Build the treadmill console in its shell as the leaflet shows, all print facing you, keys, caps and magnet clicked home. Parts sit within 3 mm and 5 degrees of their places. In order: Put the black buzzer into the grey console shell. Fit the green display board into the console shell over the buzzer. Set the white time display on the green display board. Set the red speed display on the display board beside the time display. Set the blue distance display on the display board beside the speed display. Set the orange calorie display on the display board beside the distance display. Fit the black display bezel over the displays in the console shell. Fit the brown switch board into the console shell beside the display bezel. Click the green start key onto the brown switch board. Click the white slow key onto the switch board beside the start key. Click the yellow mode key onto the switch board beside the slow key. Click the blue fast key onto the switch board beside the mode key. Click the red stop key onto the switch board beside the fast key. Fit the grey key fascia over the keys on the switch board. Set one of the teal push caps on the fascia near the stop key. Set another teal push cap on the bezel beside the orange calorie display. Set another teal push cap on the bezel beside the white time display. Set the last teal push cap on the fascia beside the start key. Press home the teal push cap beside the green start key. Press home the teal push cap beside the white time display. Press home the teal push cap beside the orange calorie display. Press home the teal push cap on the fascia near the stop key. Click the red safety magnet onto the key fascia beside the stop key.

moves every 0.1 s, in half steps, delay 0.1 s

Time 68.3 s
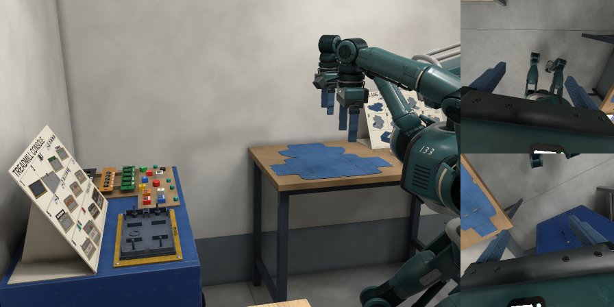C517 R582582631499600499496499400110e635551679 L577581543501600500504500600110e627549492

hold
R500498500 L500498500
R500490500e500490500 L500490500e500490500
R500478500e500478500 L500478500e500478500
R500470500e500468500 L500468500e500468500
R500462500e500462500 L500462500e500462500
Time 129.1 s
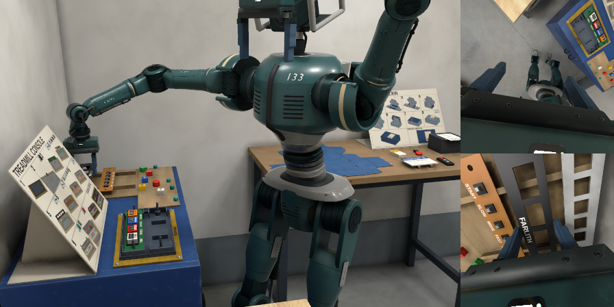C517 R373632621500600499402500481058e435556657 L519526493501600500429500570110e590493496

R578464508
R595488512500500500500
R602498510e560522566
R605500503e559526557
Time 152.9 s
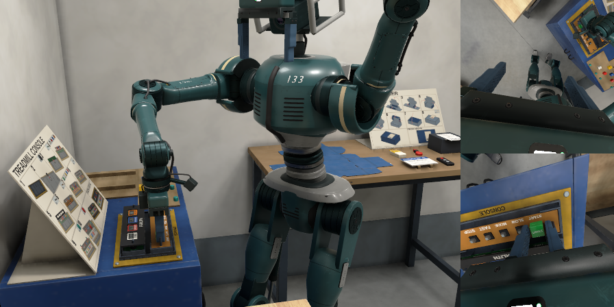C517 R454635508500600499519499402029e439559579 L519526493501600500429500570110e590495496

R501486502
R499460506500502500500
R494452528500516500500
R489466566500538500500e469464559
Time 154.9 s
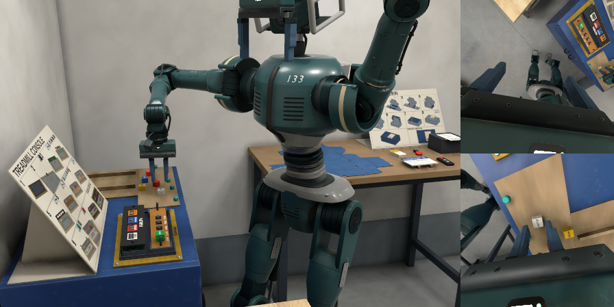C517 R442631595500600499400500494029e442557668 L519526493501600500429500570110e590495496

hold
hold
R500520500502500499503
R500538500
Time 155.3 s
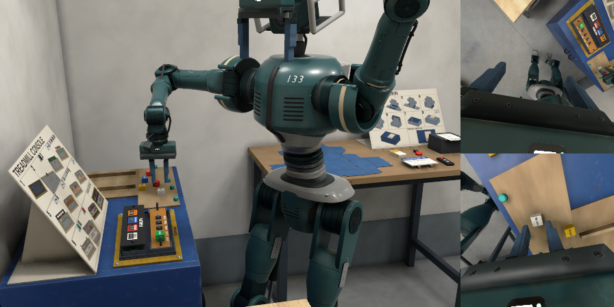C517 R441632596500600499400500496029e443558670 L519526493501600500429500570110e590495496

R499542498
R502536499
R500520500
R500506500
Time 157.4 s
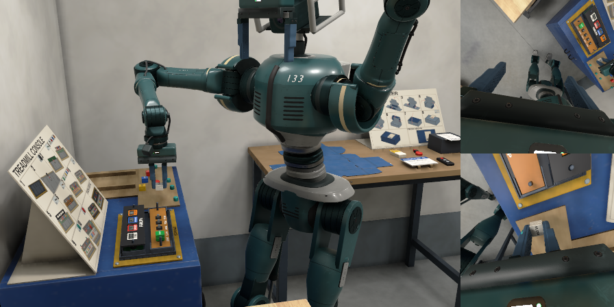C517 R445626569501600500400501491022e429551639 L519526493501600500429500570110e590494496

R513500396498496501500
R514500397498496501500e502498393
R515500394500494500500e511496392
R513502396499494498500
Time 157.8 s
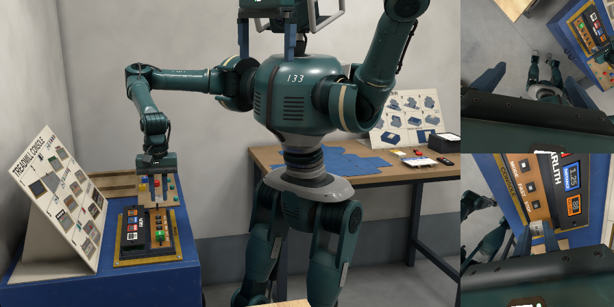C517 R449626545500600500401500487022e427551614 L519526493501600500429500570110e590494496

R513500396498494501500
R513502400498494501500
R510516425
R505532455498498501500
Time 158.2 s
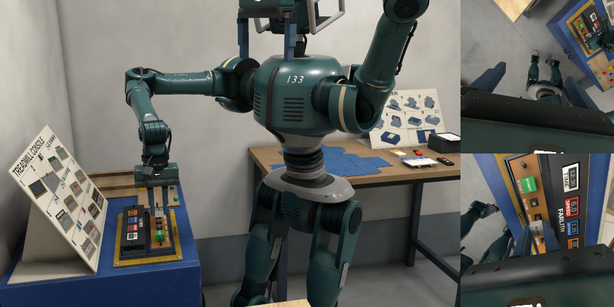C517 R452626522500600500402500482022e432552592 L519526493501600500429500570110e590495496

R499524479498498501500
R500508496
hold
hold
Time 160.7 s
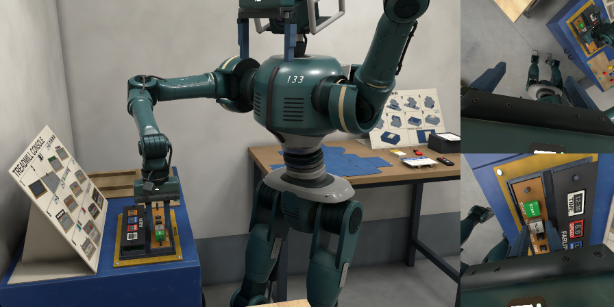C517 R452631517500600500402500481030e434556587 L519526493501600500429500570110e590495496

R476480583e471480582
R471494593e474482591
R468500597
R471502598
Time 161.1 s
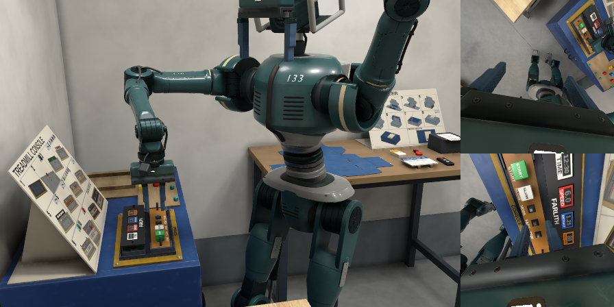C517 R447626533500600499402500481030e429551603 L519526493501600500429500570110e590494496

R471500598
R471502598
R470502599
R470502599e515502604
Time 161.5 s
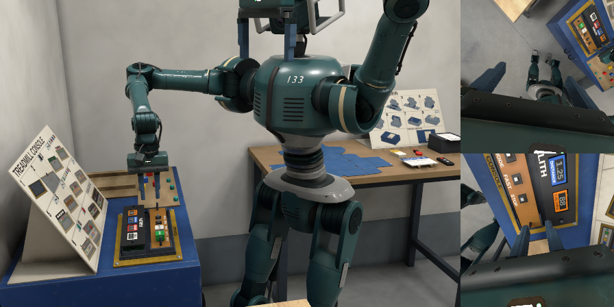C517 R441627554500600499402500481030e427551626 L519526493501600500429500570110e590495496

R471502598
R471502598
R471502598
R470502596
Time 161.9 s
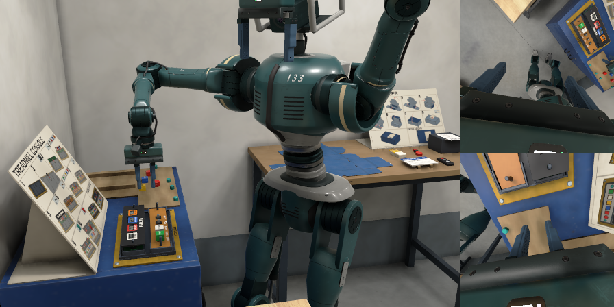C517 R434627576500600499402500481030e432553650 L519526493501600500429500570110e590494496

R471502598
R471500598
R476508583
R482522558
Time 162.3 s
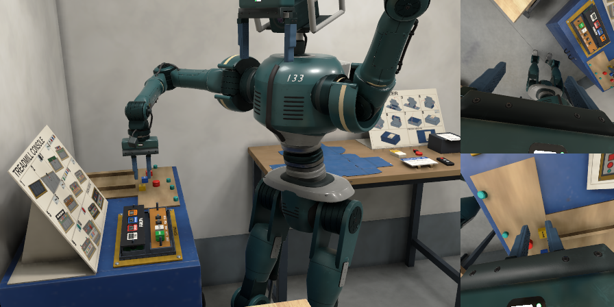C517 R427627598500600499402500481030e444557670 L519526493501600500429500570110e590494496

R489524532
R496514512
hold
hold
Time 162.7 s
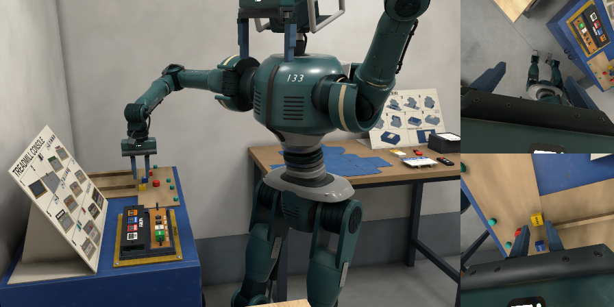C517 R424632606500600499402500481030e449559676 L519526493501600500429500570110e590494496

R501518497
R501538497
R502542499
R500536500
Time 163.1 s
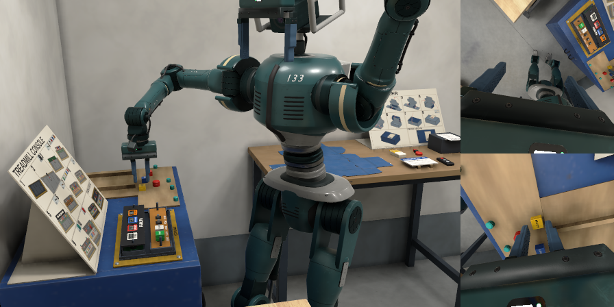C517 R424636606500600499402500481030e447558675 L519526493501600500429500570110e590494496

R500520500
R500506500
hold
hold
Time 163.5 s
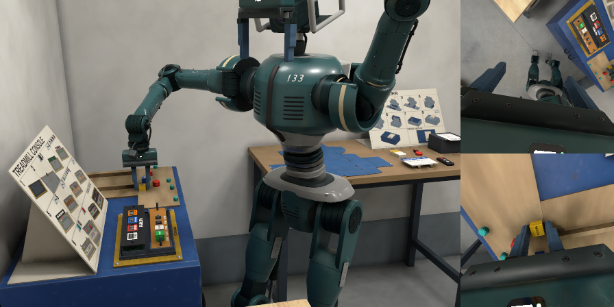C517 R424641606500600499402500481030e446558673 L519526493501600500429500570110e590494496

R500500500500498500471
hold
hold
hold
R500496500
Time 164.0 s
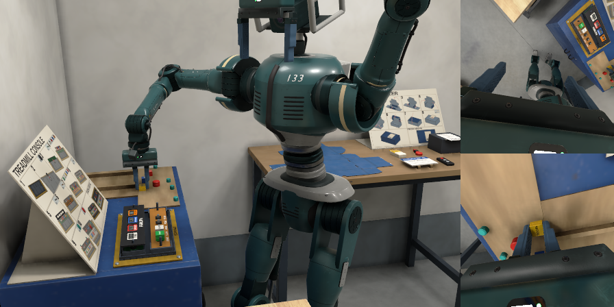C517 R424641606500600499402500480022e446558673 L519526493501600500429500570110e590494496

R500472500
R502448496
R508438474500502500500
R515442448
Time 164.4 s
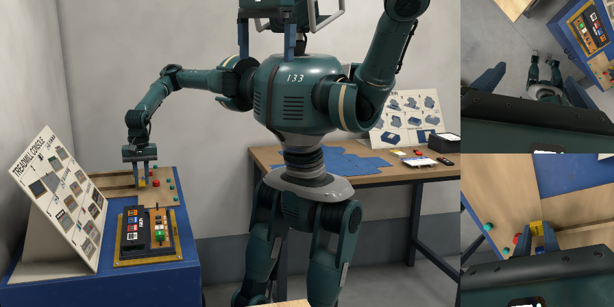C517 R425635606500600499402500480022e447558675 L519526493501600500429500570110e590494496

R523464420
R531490398e438478416 Le500502500
R534500392e437474398
R532498393e447476396
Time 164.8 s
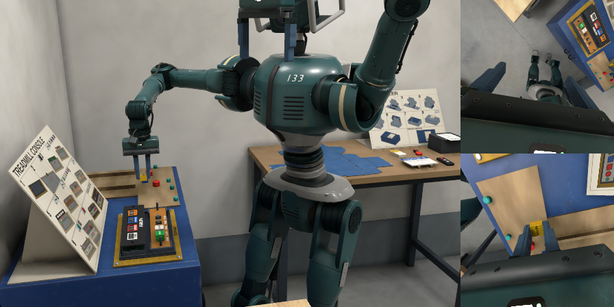C517 R430627589501600500402500481022e438555663 L519526493501600500429500570110e590494496

R535502393e456482391
R533502395e466486392
R533500395e476490390
R533500395e486496386
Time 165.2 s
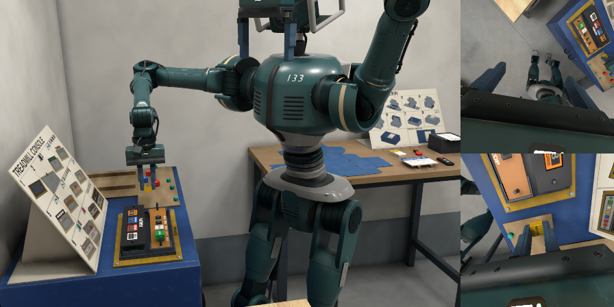C517 R438626566500600500402500481022e428551638 L519526493501600500429500570110e590494496

R533500395e495496390
R533500395
R535500393
R532502400
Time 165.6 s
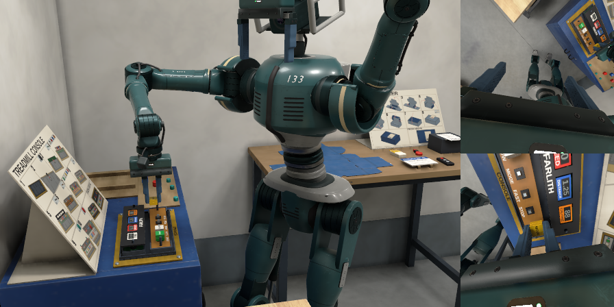C517 R445626542500600500402500481022e427550612 L519526493501600500429500570110e590495496

R524516421
R514528451
R505522478
hold
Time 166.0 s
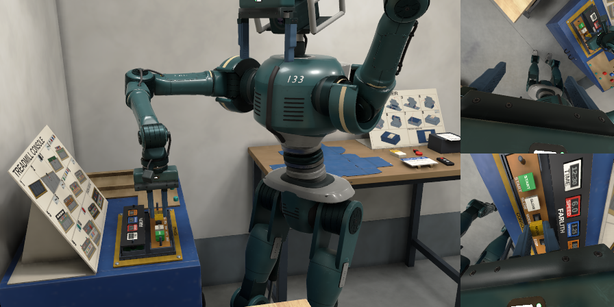C517 R451630525500600500402500481022e431553594 L519526493501600500429500570110e590495496

R500500500
hold
R500502500
R498508501
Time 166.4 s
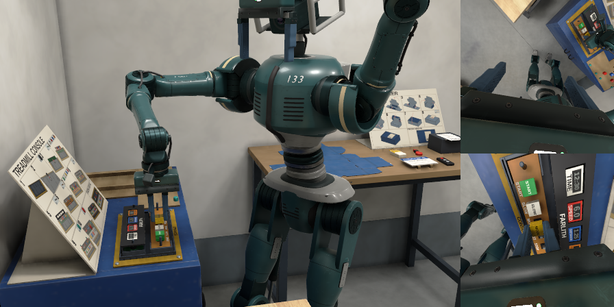C517 R451631524500600500402500481022e432554594 L519526493501600500429500570110e590495496

R498514501
R498516501
R498516501
R500520500
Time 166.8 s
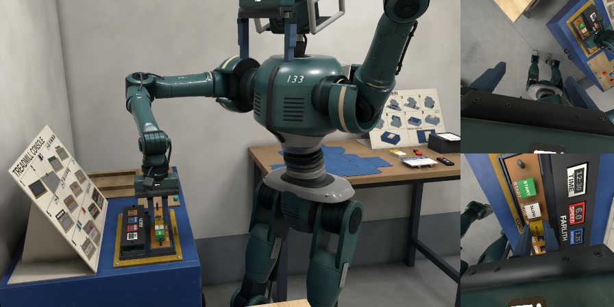C517 R451633524500600500402500481022e432555593 L519526493501600500429500570110e590495496

R500522500
R501518502499500498500
hold
R501512502
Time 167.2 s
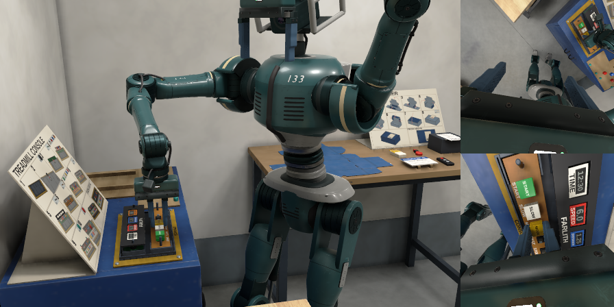C517 R451635524500600499402500481022e432556593 L519526493500600500429500570110e590495496

R501504502
hold
hold
hold
R500504500500500500510
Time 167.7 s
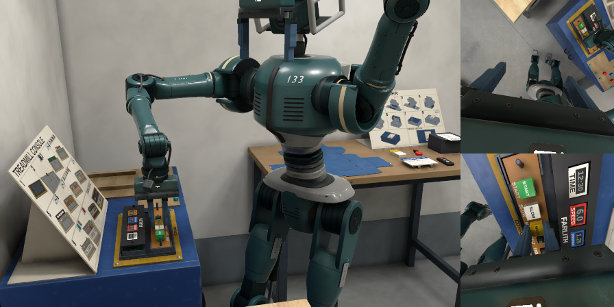C517 R451635524500600499402500481022e432556593 L519526493501600500429500570110e590495496

R500504500500500500508
hold
R500500500
R499484503500502500500
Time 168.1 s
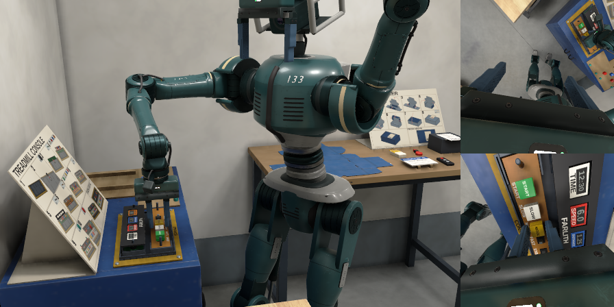C517 R451635524500600500402500481030e432557593 L519526493501600500429500570110e590495496

R499460506500506500500
R492454526500522500500e492466529
R485466556500550500500
R478482579500570500500
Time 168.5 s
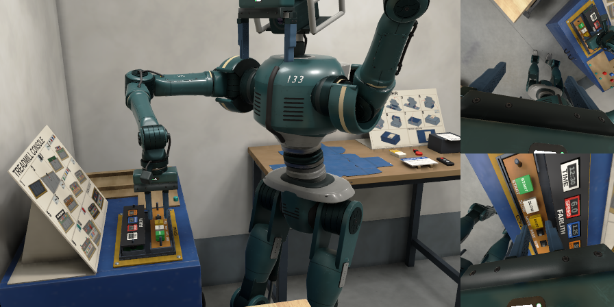C517 R450629527500600499401500489030e431552597 L519526493501600500429500570110e590495496

R477496587499576498500
R477502587499578498500
R477502585502578499500
R477502587502576499500
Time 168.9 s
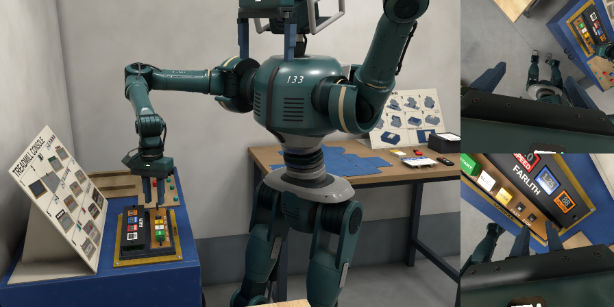C517 R445627545501600498410501544030e427550616 L519526493501600500429500570110e590495496

R477502587502576499500e506498590
R476500586502576499500
R477500585502576499500
R478502586503578501500
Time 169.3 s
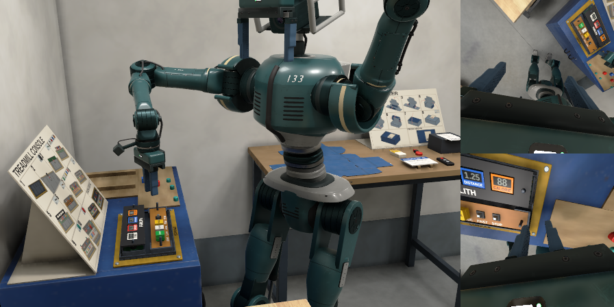C517 R440627564501600499449502586030e428551636 L519526493501600500429500570110e590494496

R478502589503578501500
R477502587500576500500
R477502587500576500500
R477502587502578499500
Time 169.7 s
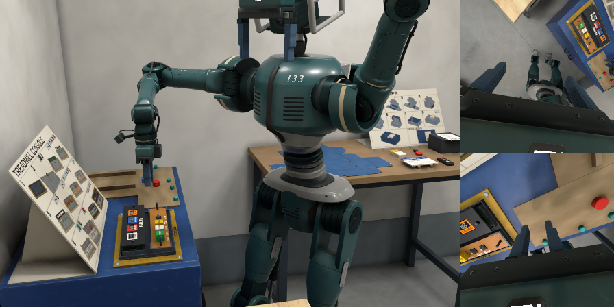C517 R435627584501600499506501600030e435555658 L519526493501600500429500570110e590494496

R477500585502576499500
R477500587502576499500
R478502586502576499500
R477502587503576501500e565522556
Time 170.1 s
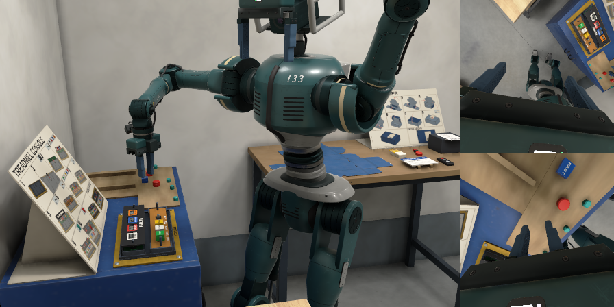C517 R429627603501600498561501579030e448559675 L519526493501600500429500570110e590494496

R477502587501576502500
R480510574500566500500
R486522553502546499500
R492522529502526499500
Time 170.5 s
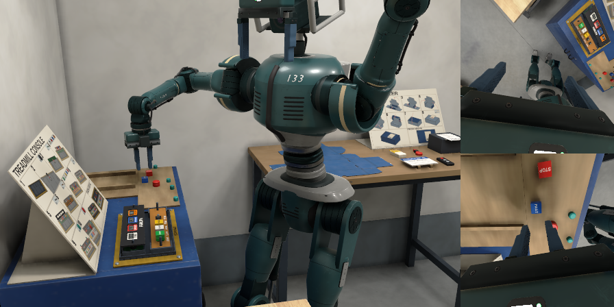C517 R424629621501600498594500534030e462563686 L519526493501600500429500570110e590494496

R497512511
R499504503501502502500
hold
hold
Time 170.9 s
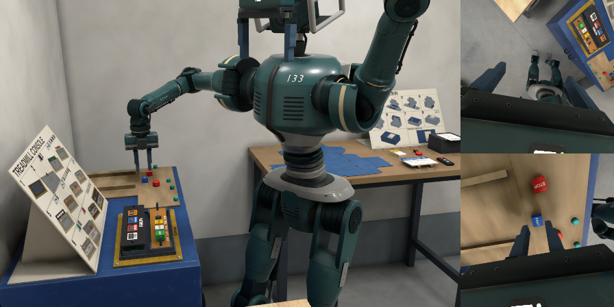C517 R423632625501600499597500522030e464563688 L519526493501600500429500570110e590494496

R501518497
R501538497
R500542500
R500536500e492502495
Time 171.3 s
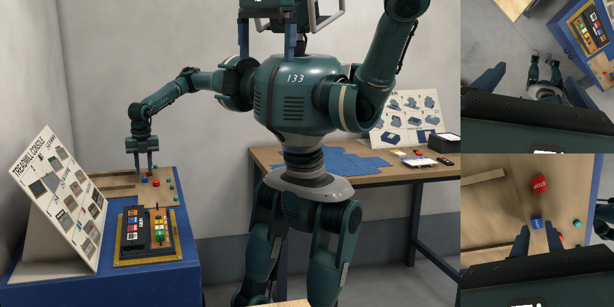C517 R423636625500600499597500522030e462562687 L519526493501600500429500570110e590494496

R500520500
hold
hold
R500500500500500500471
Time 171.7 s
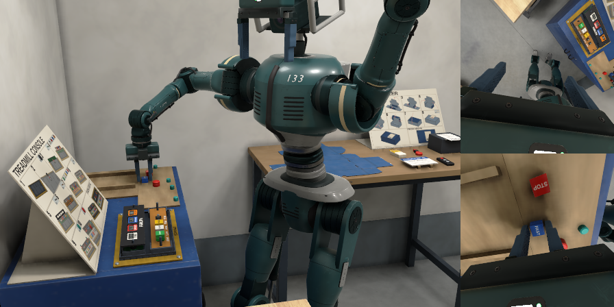C517 R423641625500600499597500522030e461563686 L519526493501600500429500570110e590494496

hold
hold
hold
R502496499
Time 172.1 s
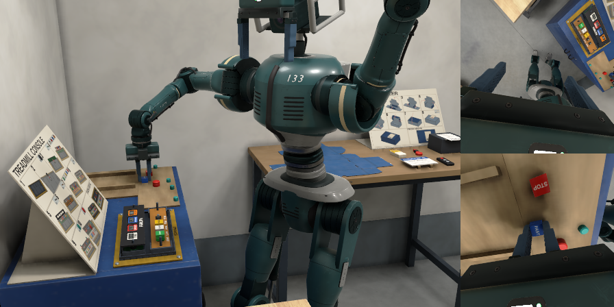C517 R423641625500600499597500522022e461563686 L519526493501600500429500570110e590494496

R500476500
R501452497500496500500
R505438481500482500500
R510438463500466500500
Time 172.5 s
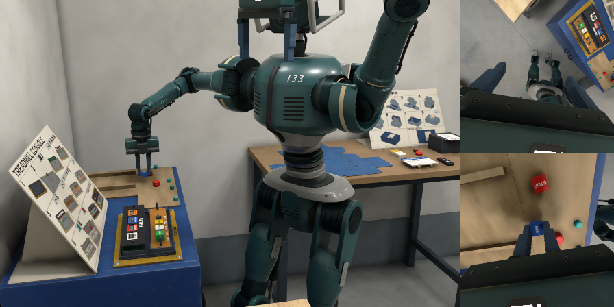C517 R423634624500600499597500525022e463563687 L519526493501600500429500570110e590494496

R514460442500446500500
R517486428500434500500
R521498424500428500500
R521500424500426500500
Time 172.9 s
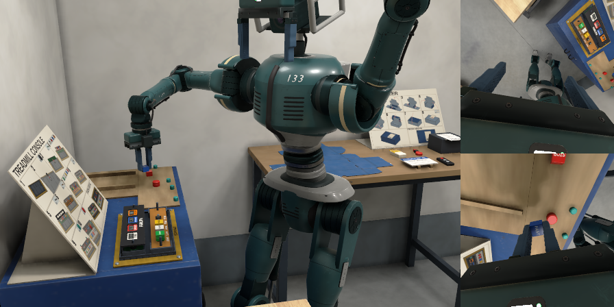C517 R427626611500600499577500564022e455561682 L519526493501600500429500570110e590494496

R521502424499426498500
R523502422499426498500
R521500424498428501500e447482434
R521500424498426501500e451478429 Le502496499
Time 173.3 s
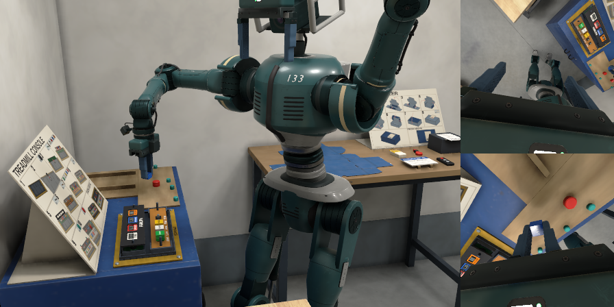C517 R432626594501600500530500595022e443557669 L519526493501600500429500570110e590494496

R521500424500426500500e454480422
R519500425500428500500e460484421
R521500424500426500500e466484418
R521498424497426499500e473486418
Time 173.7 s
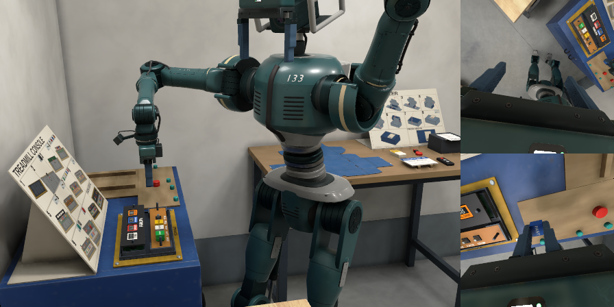C517 R437626577500600500474500597022e433553652 L519526493501600500429500570110e590494496

R521498424497428499500
R521500424500428500500
R521502424500426500500
R521500424500426500500
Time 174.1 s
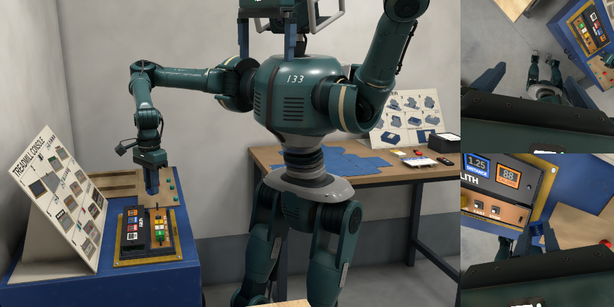C517 R442626560500600500426500568022e428550633 L519526493501600500429500570110e590494496

R521500424498426501500
R522500425498426501500e503494421
R522500425500426500500
R520502426500430500500
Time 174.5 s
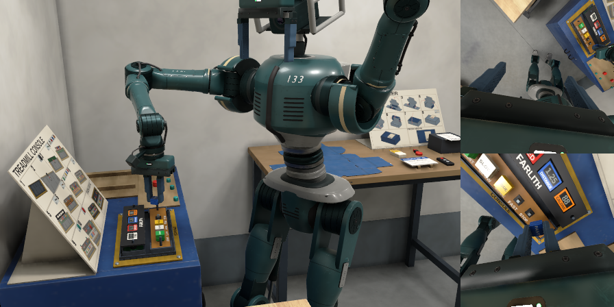C517 R447626543500600500401500517022e427550615 L519526493501600500429500570110e590495496

R516518446500448500500
R508530467498466501500
R504522483497482499500
hold
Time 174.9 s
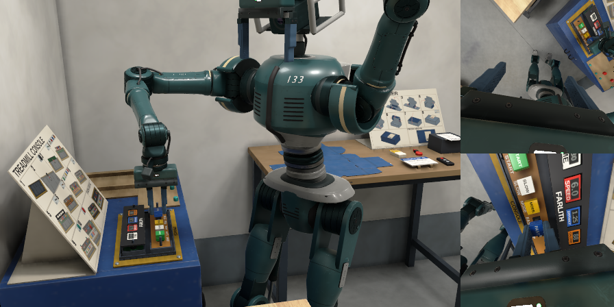C517 R450630533500600500402500482022e429552602 L519526493501600500429500570110e590495496

R500500500
hold
R498502501
R499508503
R499514503
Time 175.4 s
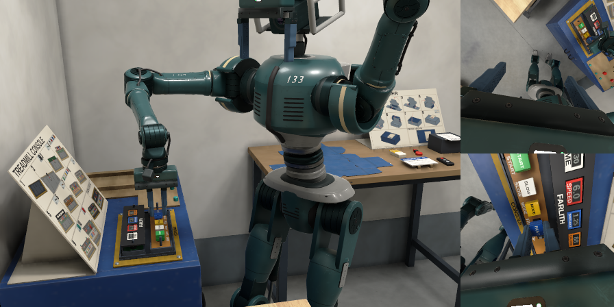C517 R449631532500600499402500481022e429553602 L519526493501600500429500570110e590495496

R500516500
R499516498
R500520500
R501522502
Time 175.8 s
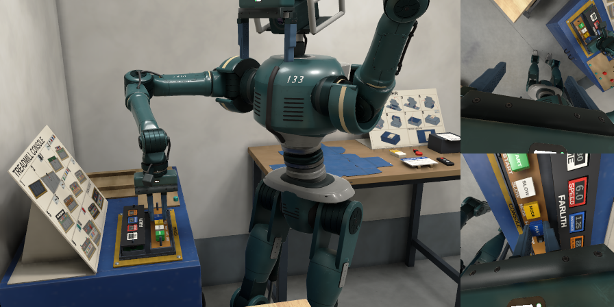C517 R449634532500600499402500481022e429554601 L519526493501600500429500570110e590495496

R501520502
R501518502
R501512502502500499500
R501506502
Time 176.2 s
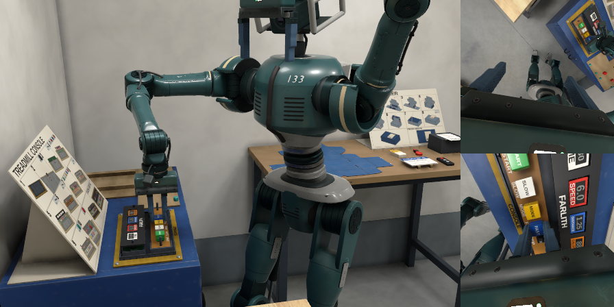C517 R449635533500600499402500481022e429555601 L519526493500600500429500570110e590495496

R501504502
hold
hold
R501504502500500500510
R501504502500500500508
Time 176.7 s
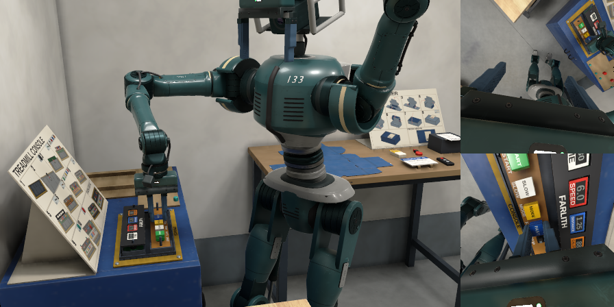C517 R449635533500600499402500481022e429555601 L519526493501600500429500570110e590495496

hold
hold
R498486501
R498460504500498500500
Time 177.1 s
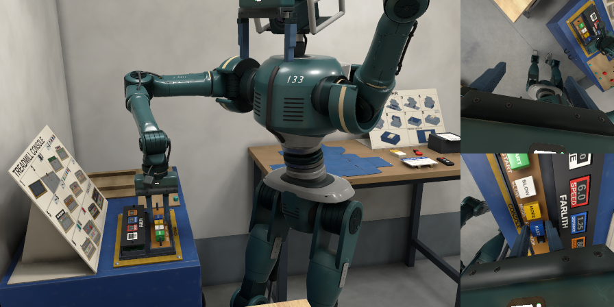C517 R449635533500600499402500481030e429555601 L519526493501600500429500570110e590495496

R495452526500488500500
R485466563500472500500
R479482591500460500500e489486592
R476494602500454500500e494490607
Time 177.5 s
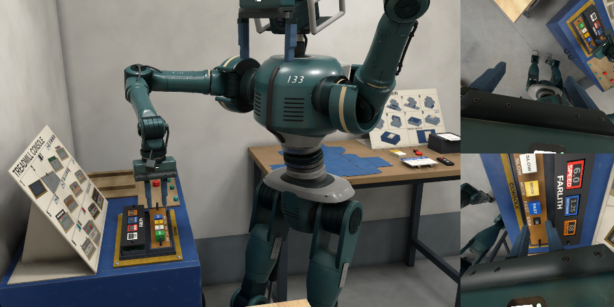C517 R447627542500600499406500467030e428551609 L519526493501600500429500570110e590495496

R476500606500452500500e503498607
R476502606502452499500
R476502606502454499500
R476502606501454502500
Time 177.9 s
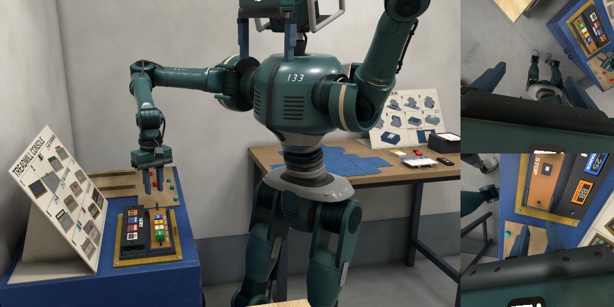C517 R442627566500600499423500436030e428550634 L519526493501600500429500570110e590494496

R476502606501452502500
R476502606502452499500
R477502604502452499500
R476502606501452502500
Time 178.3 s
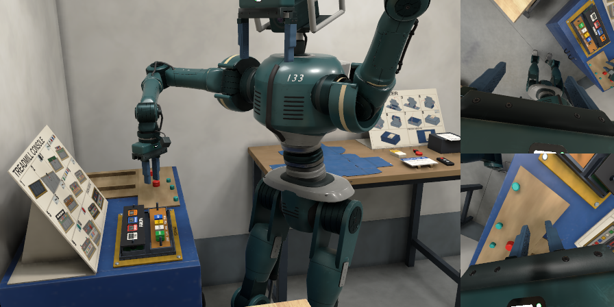C517 R436627589501600499451499413030e437554660 L519526493501600500429500570110e590494496

R475500607501452502500
R475500605502452499500e584530579
R476502606503452501500e586532567
R478502605503452501500e588530558
